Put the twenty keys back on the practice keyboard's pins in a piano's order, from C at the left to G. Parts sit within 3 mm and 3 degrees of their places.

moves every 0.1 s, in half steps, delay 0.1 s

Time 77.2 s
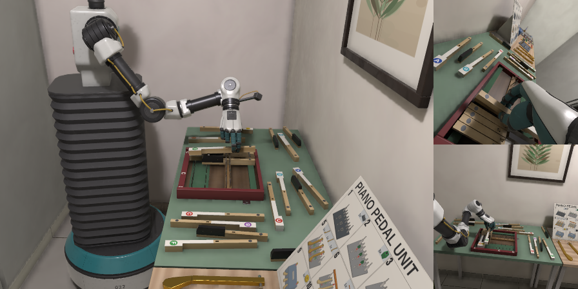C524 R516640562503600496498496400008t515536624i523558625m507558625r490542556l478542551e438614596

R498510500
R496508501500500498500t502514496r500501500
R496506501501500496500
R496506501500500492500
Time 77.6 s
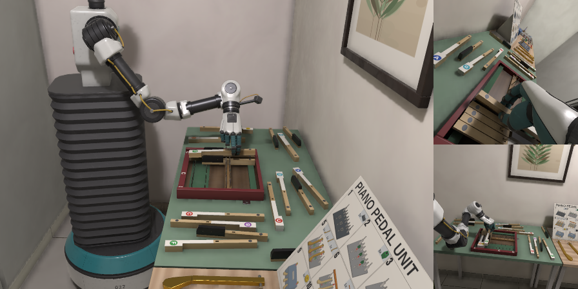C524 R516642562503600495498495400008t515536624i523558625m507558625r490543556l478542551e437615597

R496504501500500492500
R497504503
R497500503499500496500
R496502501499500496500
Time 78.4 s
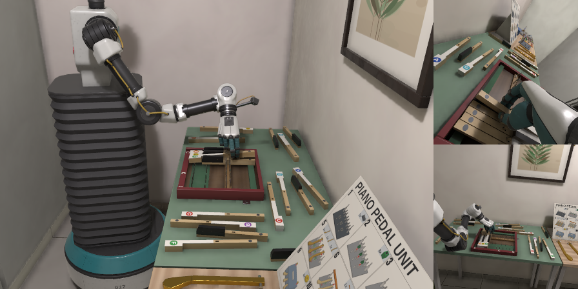C524 R516645562510599494496495400008t515536625i523558625m507558625r490543556l478542551e433617596

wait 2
Rt501507498i500496499m499496499
Rt500501500i500499500m500499500
Rt500498500i500502500m500502500
Rt500496500i500504500m500504500
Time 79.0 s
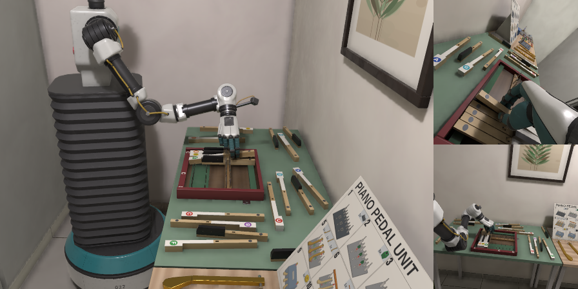C524 R516645562510599494496495400010t515534625i524559626m506559626r490543556l478542551e433617596

Ri500504500
Ri500502500m500502500r500499501l500500501
Rr500498503l500499504
Rr500497505l500499503
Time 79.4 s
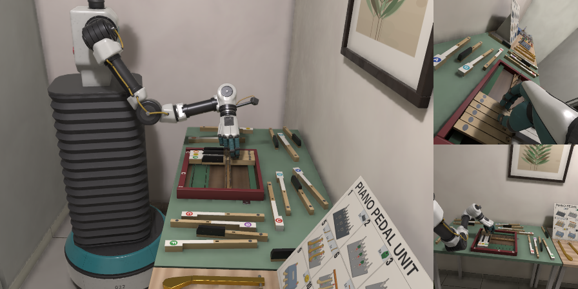C524 R516645562510599494496495400016t515531625i524562626m506562626r490542557l478542551e433617596

Rr500499506l501498505
Rl501500503
R498490500r500500504l500500503
R498478500r500500502l500500502
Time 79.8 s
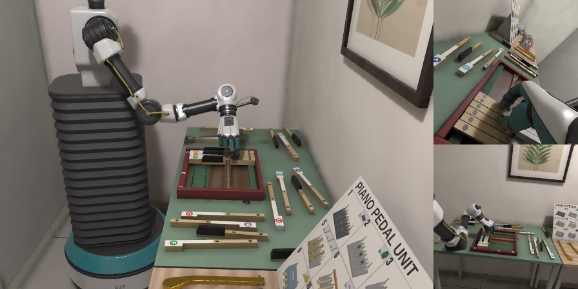C524 R516645562510599494496495400017t515531625i524562626m506562626r490541563l478540556e433617596

R501462504500496500500t500499500i500502500m500502500r500500502
R506450509500492500500
R517454518500480500500l501500501
R531470532500466502500
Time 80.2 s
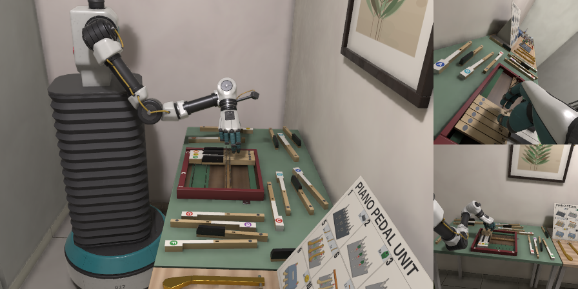C524 R517638563510599495500495400019t515530625i524564626m506564626r490541565l478540558e435616596

R539490542501454504500
R545496547500450502500l500499501
R538498538500458502500
R525496525500472500500
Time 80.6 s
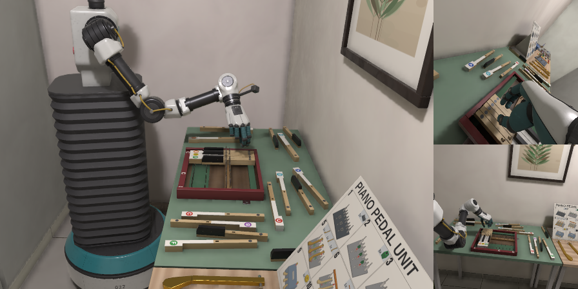C524 R525636570509600498529495404019t515530625i524564626m506564626r490541566l479539559e436616599

R509496512
R501496506500496500500
R497496503500498500500
hold
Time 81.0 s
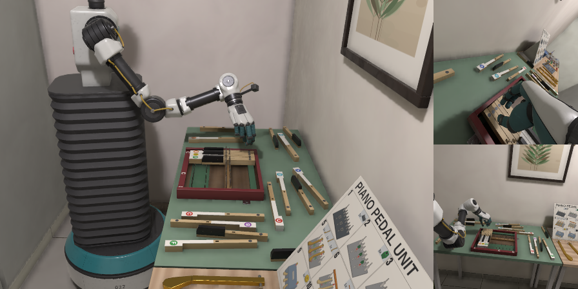C524 R527636572509600499537496407019t515530625i524564626m506564626r490541566l478539560e437615600

hold
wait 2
B503502502
B511508509
B523516518
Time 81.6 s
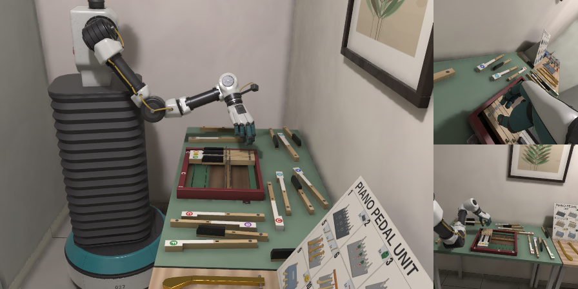C524 R527636573509600499538496408019t515530625i524564626m506564626r490541566l478539560e437616601

B532523525
B537526529
R506500507 B535525528
B528519522
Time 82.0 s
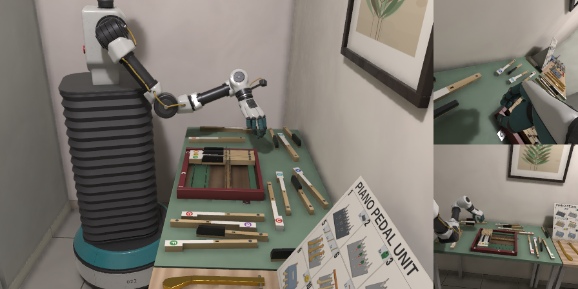C524 R542636593509600499544496410019t515530625i524564626m506564626r490541566l478539560e450616615

B516511512
hold
hold
hold
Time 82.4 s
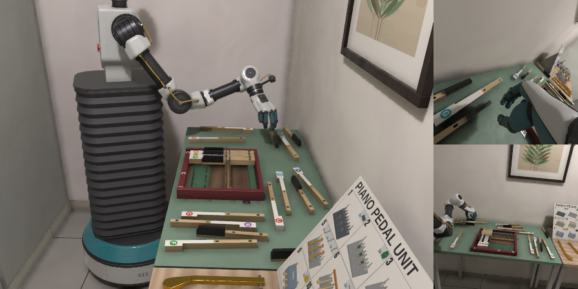C524 R552636607509600499547495412019t515530625i524564626m506564626r490541566l478539560e458616624

hold
hold
hold
hold
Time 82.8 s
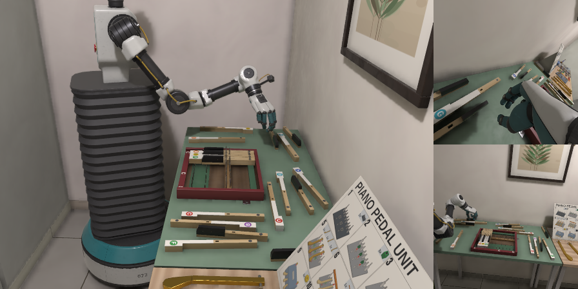C524 R551636606509600500547496412019t515530625i524564626m506564626r490541566l478539560e458615624

hold
hold
R501496506500496500500
R508496515500488500500
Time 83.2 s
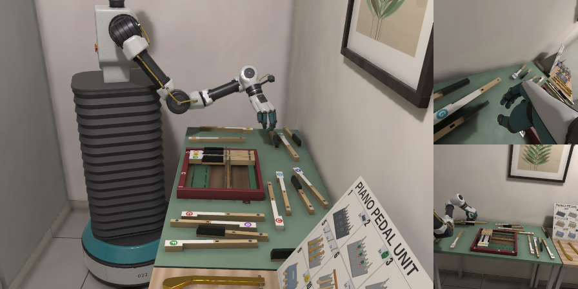C524 R551636606509600500547496412019t515530625i524564626m506564626r490541566l478539560e458616624

R525496533498470500500
R539496548499452502500
R554496567497434503500
R565494577497422503500
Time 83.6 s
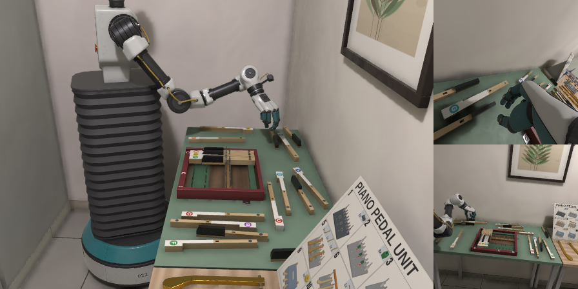C524 R555636611508600501562496421019t515530625i524564626m506564626r490541566l478539560e459615626

R568496584497414503500
R570496583496414501500
R568502584496414501500
R565510579496420499500
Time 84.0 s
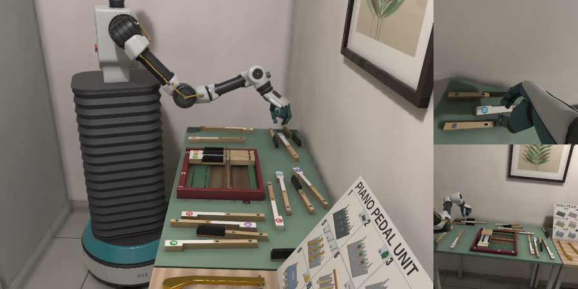C524 R568636626504600501593496464019t515530625i524564626m506564626r490541566l478539560e465610631

R554530567498432499500
R540548552498448499500
R522548532500468498500
R510532516500484498500
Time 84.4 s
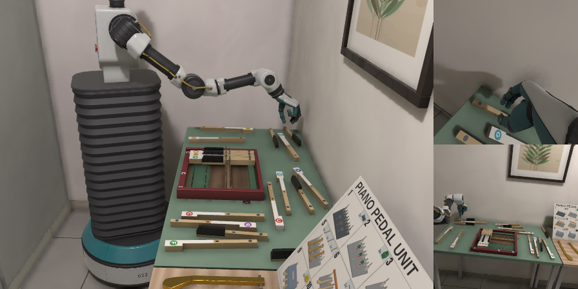C524 R579642639503600501599497510019t515530625i524564626m506564626r490541566l478539560e474601635

R499514504
hold
R496498501
hold
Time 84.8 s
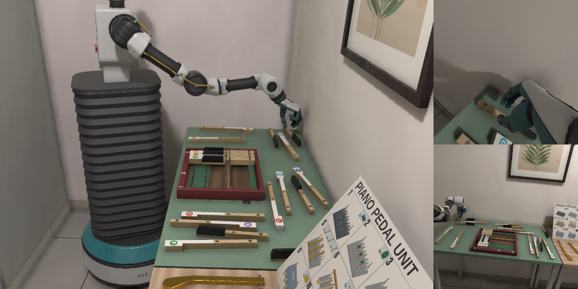C524 R581647641504600501598496517019t515530625i524564626m506564626r490541566l478539560e475599635

hold
hold
R499504502
R499514502
R499524502
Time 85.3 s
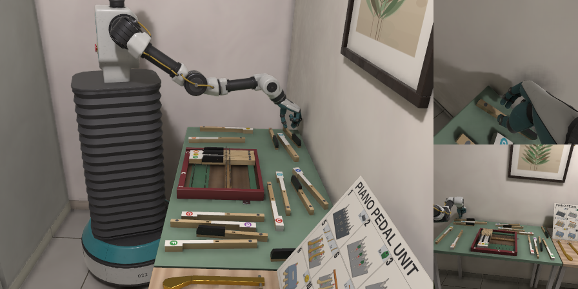C524 R581648641504600501599496517019t515530625i524564626m506564626r490541566l478539560e475599635

R499528502
R499528502
R499522502
R498512500
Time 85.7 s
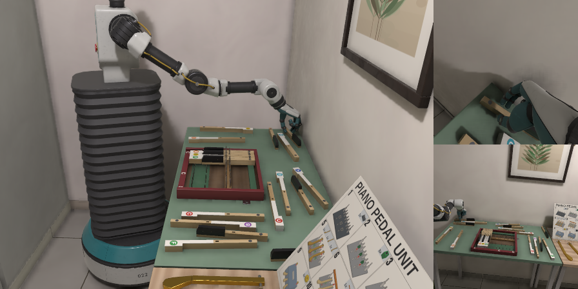C524 R581654641504600501599496517019t515530625i524564626m506564626r490541566l478539560e476598636

R496506501
hold
hold
hold
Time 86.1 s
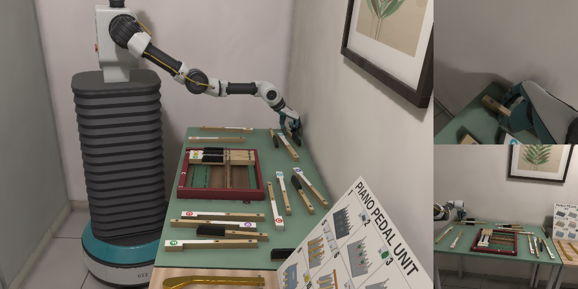C524 R581656642504600501599496517019t515530625i524564626m506564626r490541566l478539560e476597636

Rt500506500i500495500m500494500
hold
Rt500506500i500494500m500494500
Rt500506500i500494500m500494500
Rt500503499i500499499m500498499
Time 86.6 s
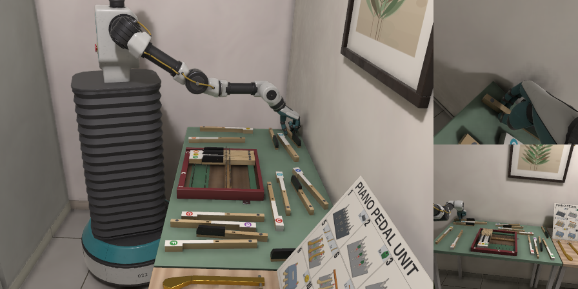C524 R581656642504600501599496517010t515534625i524559626m507559626r490541566l478539560e476597636

Rt501509497i499497499m500496498r500500499l501500499
Rt501514494i499495497m499494496r500500497l501500497
Rt502516494i499493497m499492496
R498490500r500500497l501500497
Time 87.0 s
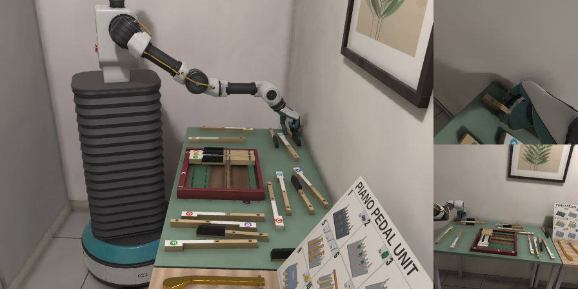C524 R581656642504600501599496517008t515536624i524559625m506558626r490541564l479539558e476597636

R496480501t501515495r500500497l501501497
R496460501
R496438501r500500497l500500498
R498424500l500500498
